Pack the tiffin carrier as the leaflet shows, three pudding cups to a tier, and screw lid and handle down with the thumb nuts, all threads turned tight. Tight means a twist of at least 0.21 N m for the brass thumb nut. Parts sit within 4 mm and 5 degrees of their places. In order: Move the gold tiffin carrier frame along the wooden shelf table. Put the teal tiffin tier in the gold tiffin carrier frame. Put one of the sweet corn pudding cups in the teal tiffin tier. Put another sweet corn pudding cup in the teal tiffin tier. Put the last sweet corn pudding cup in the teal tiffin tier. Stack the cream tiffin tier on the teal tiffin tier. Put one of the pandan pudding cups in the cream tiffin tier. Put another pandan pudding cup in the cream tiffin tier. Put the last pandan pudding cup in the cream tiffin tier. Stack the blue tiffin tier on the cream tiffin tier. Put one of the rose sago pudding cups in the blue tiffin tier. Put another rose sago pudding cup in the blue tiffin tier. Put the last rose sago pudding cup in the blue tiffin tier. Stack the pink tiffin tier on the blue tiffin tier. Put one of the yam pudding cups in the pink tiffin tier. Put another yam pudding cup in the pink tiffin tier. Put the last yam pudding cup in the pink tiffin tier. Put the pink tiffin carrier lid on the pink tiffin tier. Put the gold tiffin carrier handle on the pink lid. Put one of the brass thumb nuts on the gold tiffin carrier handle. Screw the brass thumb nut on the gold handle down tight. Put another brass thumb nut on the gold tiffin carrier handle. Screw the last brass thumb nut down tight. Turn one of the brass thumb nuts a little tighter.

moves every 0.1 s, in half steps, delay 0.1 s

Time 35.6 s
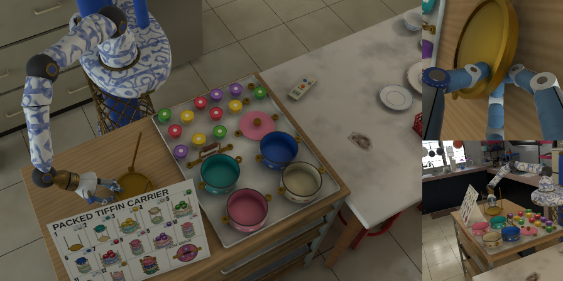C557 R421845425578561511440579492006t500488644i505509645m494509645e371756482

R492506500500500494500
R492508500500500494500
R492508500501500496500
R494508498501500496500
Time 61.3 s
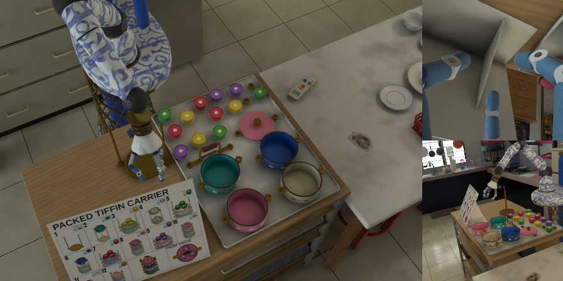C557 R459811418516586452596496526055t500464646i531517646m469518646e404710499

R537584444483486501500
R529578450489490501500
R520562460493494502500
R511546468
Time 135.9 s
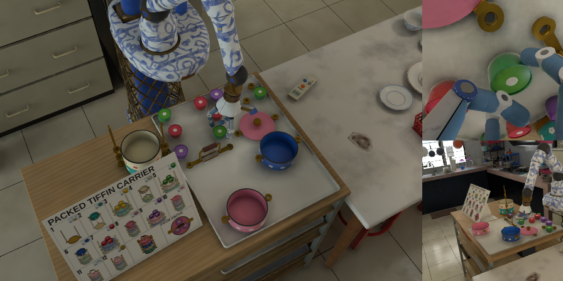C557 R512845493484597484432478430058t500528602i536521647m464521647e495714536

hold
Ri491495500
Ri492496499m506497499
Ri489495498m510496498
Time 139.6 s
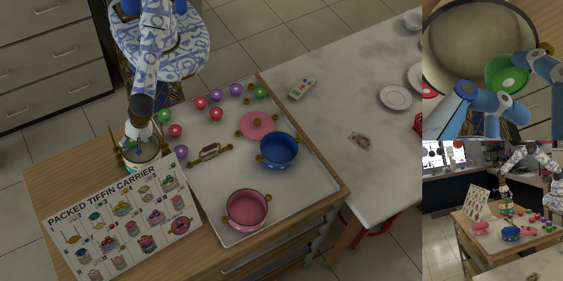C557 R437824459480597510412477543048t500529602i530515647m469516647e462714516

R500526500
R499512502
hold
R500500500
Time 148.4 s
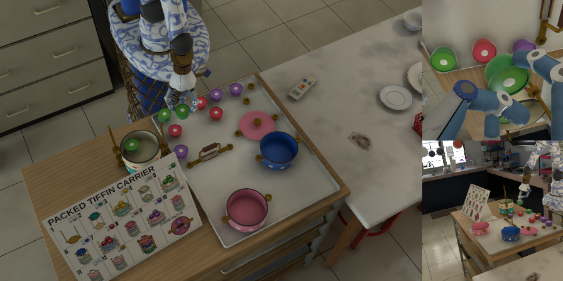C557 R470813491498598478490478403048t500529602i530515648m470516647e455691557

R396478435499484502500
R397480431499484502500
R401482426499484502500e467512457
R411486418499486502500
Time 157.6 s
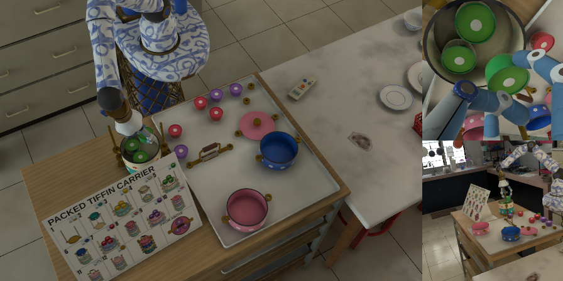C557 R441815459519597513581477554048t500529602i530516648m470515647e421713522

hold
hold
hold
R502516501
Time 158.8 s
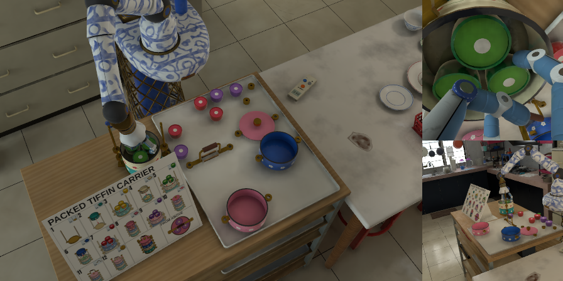C557 R442828459519597512581478554048t500529602i530516648m470515647e419719517

hold
Ri505503500m495503500
Ri508505500m492505500
Ri510506500m489506500
R500500500m494503500
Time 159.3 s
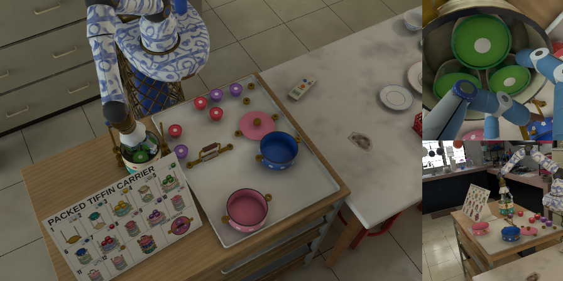C557 R442828459519598512581478554056t500529602i535519648m464519648e419719517

Ri505502500m499500500
Ri501500500m504497500
Ri499497501m507495500
Ri495496501m507495500
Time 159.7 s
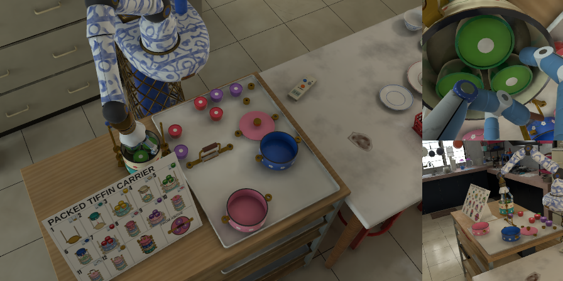C557 R442828459519597512581478554056t500529602i536519648m466517647e419719517

Ri493495501m502499500
Ri496498500m499501500
Ri499501499m497502500
Ri502504498m497503500
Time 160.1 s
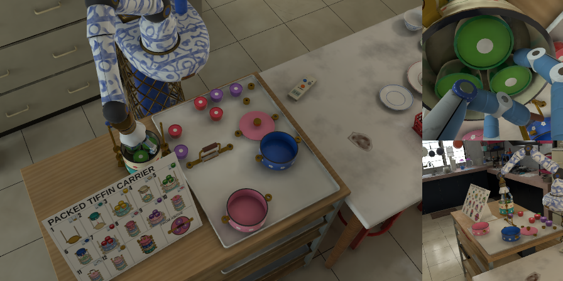C557 R442828459519597512581478554051t500529602i532516648m468516648e419719517

Rm499502500
R500496500i502502500m500501500
R497476497i501500500
R497450497i501500500m500501499
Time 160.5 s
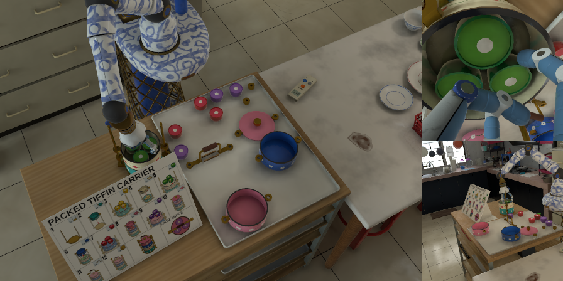C557 R441826459519598512581478554055t500529602i534519647m466518648e420718518

R507422496499502502500
R524400495499506502500
R546394492499508502500i500501500m499501500
R564400494499510504500
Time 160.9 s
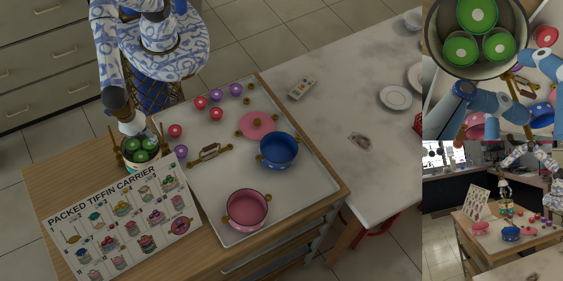C557 R446806457518598510583480551055t500529602i534519647m466519647e425709524

R588426505499514504500
R604456514499514504500
R613488512499516504500
R619516507496518505500
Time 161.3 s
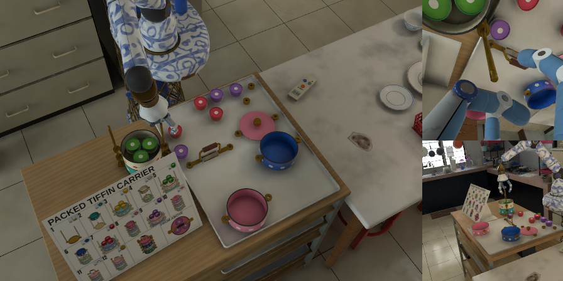C557 R468795459515599507589484542055t500529602i534520647m466519647e436704528

R617532507496520505500
R616538509496522505500
R616540511498520506500
R615540512498520506500
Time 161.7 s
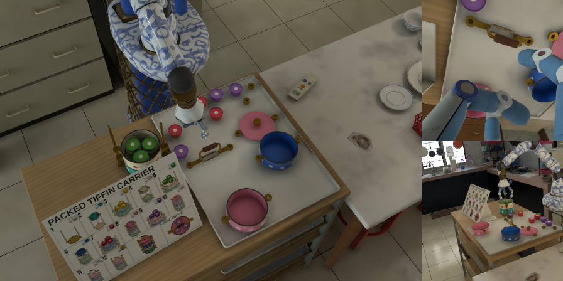C557 R493804461511599504595489528055t500529602i534520647m466519647e449706523

R617538513496520505500
R616536517496518505500
R615536514498518506500
R617536513498520506500
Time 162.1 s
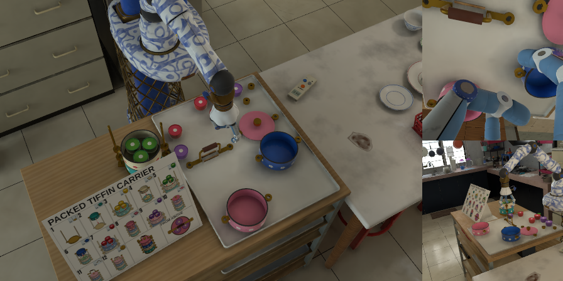C557 R519812464506600501599494514055t500529602i534520647m466519647e466713518

R617538513496520505500
R613542514498518506500
R602552513499516504500
R587562510499512504500
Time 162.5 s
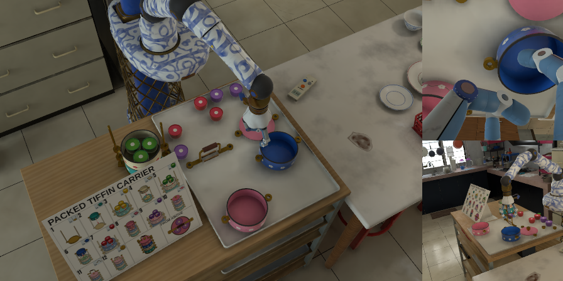C557 R543822467501600501600499500055t500529602i534520647m466519647e485726515

R553560505498508501500
R521548500
R501526498
R498508499
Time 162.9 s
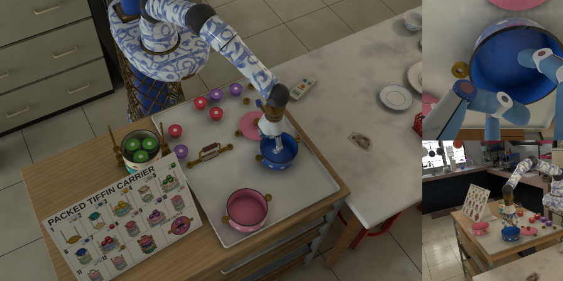C557 R550832468500600500600500496055t500529602i534520647m466519647e492734514

hold
hold
R498500499i510506500m490506500
Ri516509500m484509500
Ri516509500m484509500
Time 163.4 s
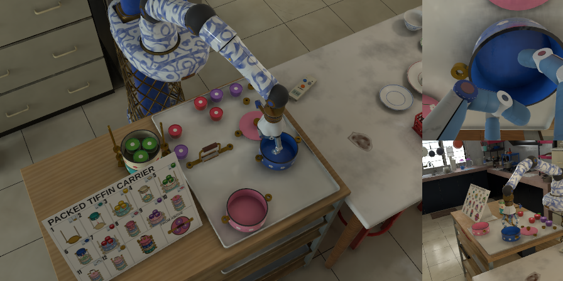C557 R550832468500600499600500496062t500529602i538522647m462522647e492734513

Ri516509499m484509499
Ri516509497m484509497
Ri514508497m486508497
Ri511507498m489507498
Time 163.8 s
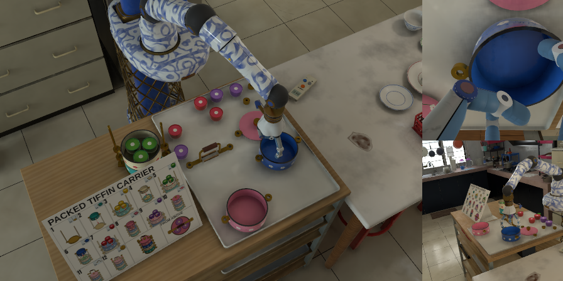C557 R550832468500600499600500496092t500529602i558533646m442533646e492734513

Ri507504499m493505499
Ri506503499m495504499
Rt500499497i506503499m495503499
Rt500498498i505503499m495503499
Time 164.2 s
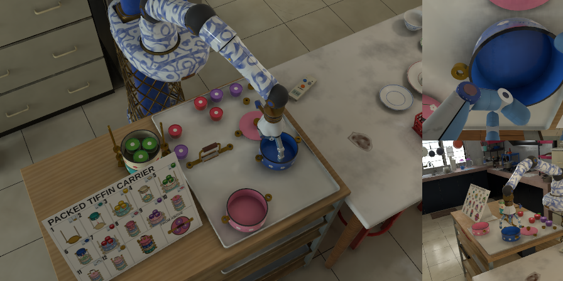C557 R550832468500600499600500496107t500529602i568539644m433539644e492734513

Rt500498498i505503499m495502499
R500502500t500499497i505503499m495502499
R500518500i505503499m495502499
R501534498i505503499m496503499
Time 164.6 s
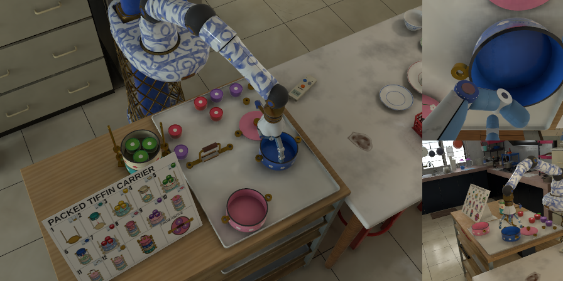C557 R550833468500600499600500496116t500527598i574543643m426542643e492735513

R501540498i505503498m496503499
R500536500t500500501i506503497m496503498
R500520500i505503497m495503498
Rt500501502i503502498m495503498
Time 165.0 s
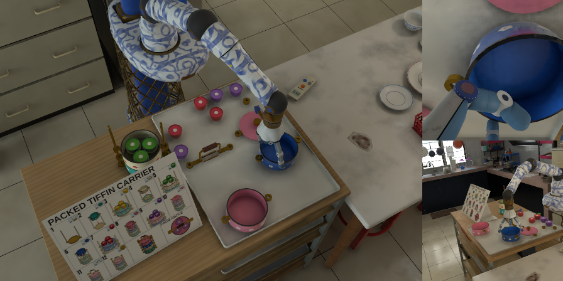C557 R550841467500600500600500496125t500527598i581546641m421546641e494739512

Rt500501502
Rt500501503
Rt500501503i494497504m506496504
Ri488493506m508495505
Rt500500501m508495504
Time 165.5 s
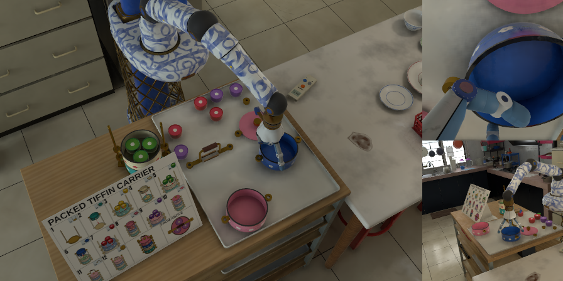C557 R550841467500600499600500496127t500529602i580547641m419547641e493739512

Ri492495504m506497503
Ri490495503m506497502
Ri487494504m508497503
Rt500499498m509497503
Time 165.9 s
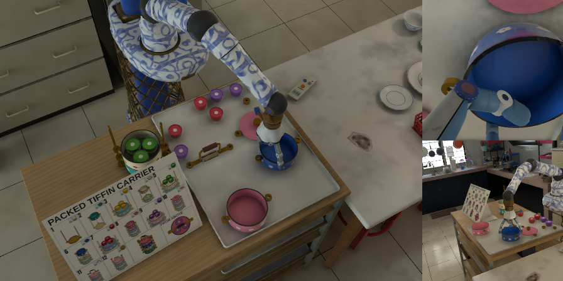C557 R550841467500600500600500496117t500528602i573541645m423543644e493739512

Ri490498503
Rt500499498i491499503
R500500500500500500500t500499497
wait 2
R498476499
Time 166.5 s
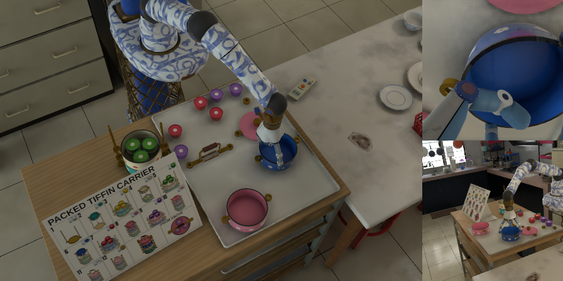C557 R550841467500600500600500496115t500527598i572539645m424542643e493739512

R494448500
R473424499500502500500e465450506
R447410497500506500500
R421410494500508500500
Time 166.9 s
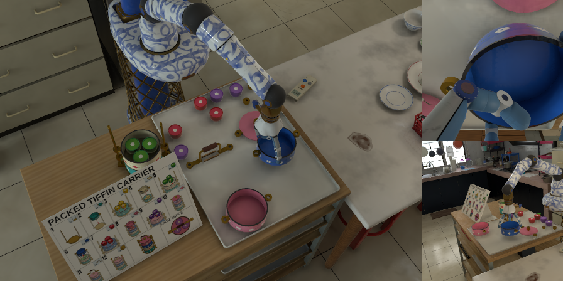C557 R545827467500600499600500494115t500527598i572539645m424542643e486728514

R406418494502510501500
R400424494502510501500
R395428495502510501500
R393428494502510501500
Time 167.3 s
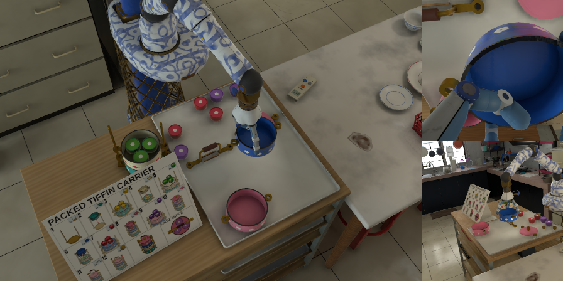C557 R523810465501600499599499487115t500527598i572539645m424542643e471713520

R393430494502510501500
R395432495501510502500
R395432497501512502500
R393432496502512501500
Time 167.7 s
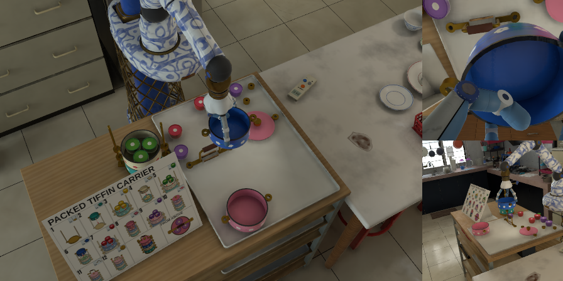C557 R501795464500600499598500480115t500527598i572539645m424542643e459702529

R393432494502510501500
R393436494502510501500
R391440496501512502500
R385446496499512502500
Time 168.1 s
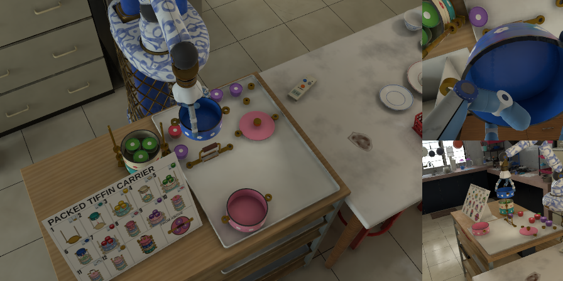C557 R477781463500600500596500472115t500527598i572539645m424542643e451697538

R384454498500512500500
R380466499502512501500
R378476498502512501500
R376486497499512502500
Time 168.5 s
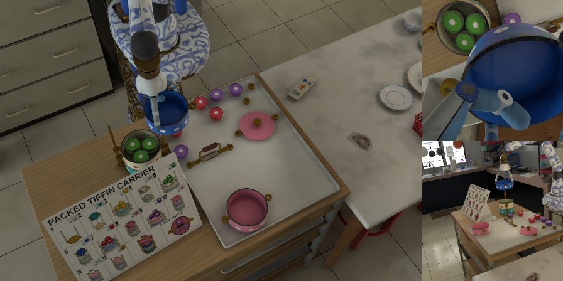C557 R454774463500600500593500464115t500527598i572539645m424542643e446695542

R382500497499512502500
R413534498500510500500
R446566499500506500500
R477568500
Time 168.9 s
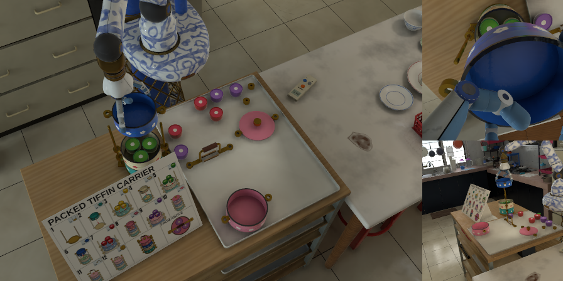C557 R431780462501600500590500457115t500527598i572539645m424542643e439696541

R496552501
R502528501
hold
R499498502
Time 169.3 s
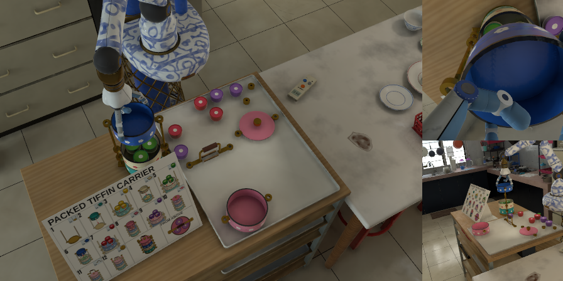C557 R431788462500600500590500457115t500527598i572539645m424542643e439697539

hold
R500500500
R502506499500502500500
R505514497500504500500
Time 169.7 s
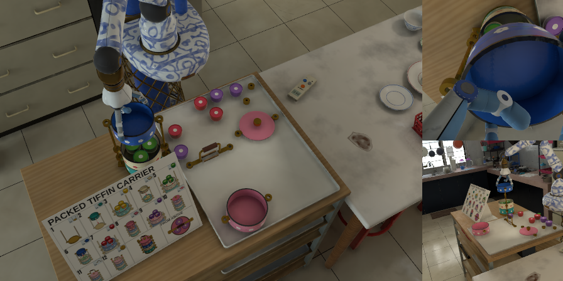C557 R431788462500600500590500456114t500527598i572539645m424542643e439697539

R503520497
R501524498
R500534500
R502546501
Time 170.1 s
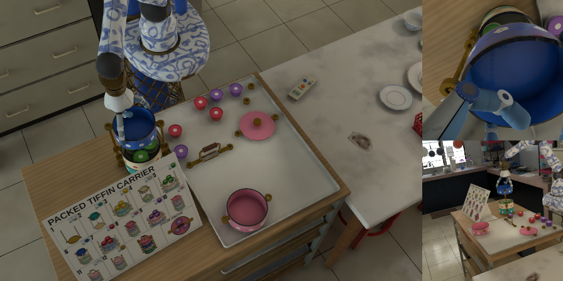C557 R431794462500600500589500455115t500527598i572539645m424542643e438698536

R502564501
R499574502
R499562502
R501544502
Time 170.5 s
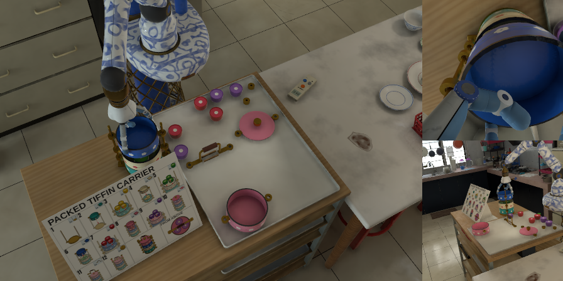C557 R431809462500600501589500455115t500527598i572539645m424542643e437702531

R502528501
R500518500
R500510500
hold
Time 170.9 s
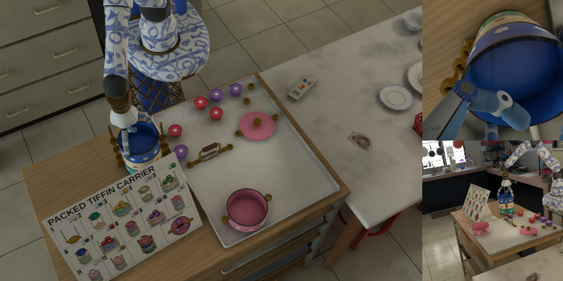C557 R431814462500600500589500455115t500527598i572539645m424542643e436703529

hold
Rt500500499i506504497m494503496
Ri515509491m487508491
Ri515509491m485509490
Ri514508491m491506494
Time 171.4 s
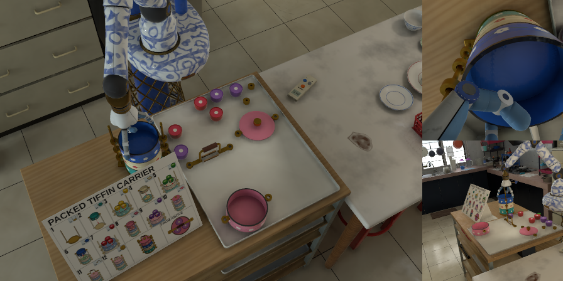C557 R432814462500600500589500455127t500527597i580544641m416546638e436703529

Ri503503498m501501501
Ri497500502m506498504
Rt500500502i495499504m506498505
Rt500501503
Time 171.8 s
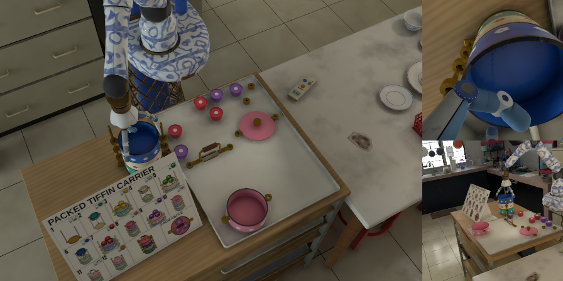C557 R432814462500600500589500455134t500527597i586549637m414549637e436703529

Rt500501504i498499502
Rt500501504m502499501
hold
hold
R500476500
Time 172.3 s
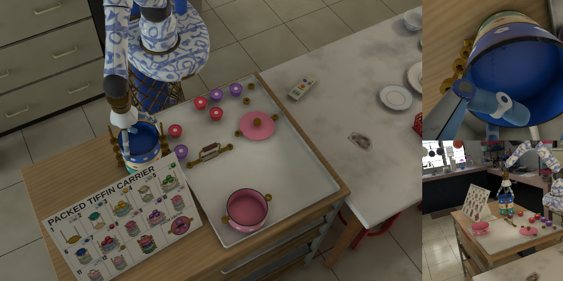C557 R432814462500600500589500455130t500528602i583548639m417547640e436703529

R505454504500502500500
R527446522499516498500t500500501
R555452541497534495500t500500503
R579474558495546494500t500500504
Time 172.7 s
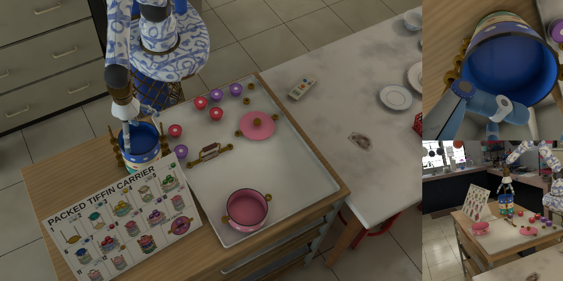C557 R438803467501600498583498444130t500528604i583548640m417547640e440697538

R593498566496552493500t500500504
R596512570496556493500t500500503
R596518570495556494500
R596522571495556494500
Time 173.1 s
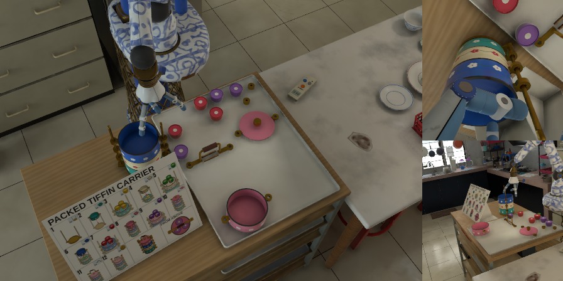C557 R458805482504600493553492416130t500528608i583548640m417547640e448692550

R595528569493556494500
R593536566493554496500
R591544566494554498500
R590548563492554498500
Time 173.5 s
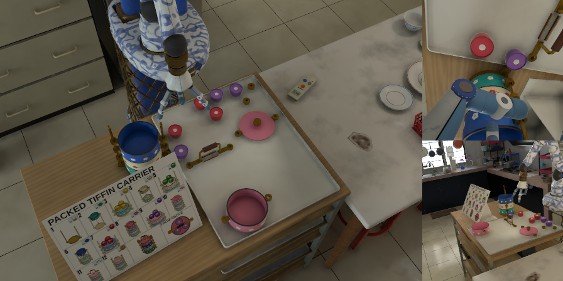C557 R476811495501599487520487403130t500528608i583548640m417548640e453690556

R590550563492554498500
R588550563492554498500
R587554560492552498500
R579562556494548498500
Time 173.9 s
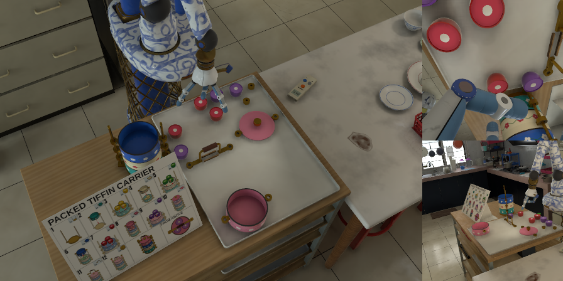C557 R498824510494598481476480405130t500528608i583548640m417547640e469694552

R567568549494540498500
R542562529496524499500
R516548511498510499500
R501526502
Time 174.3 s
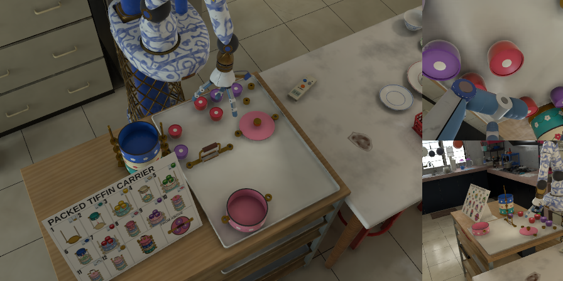C557 R508837517489597480457477412130t500528608i583548640m417547640e487702550

hold
hold
hold
Ri495497503m506497503
Ri490495505m510495505
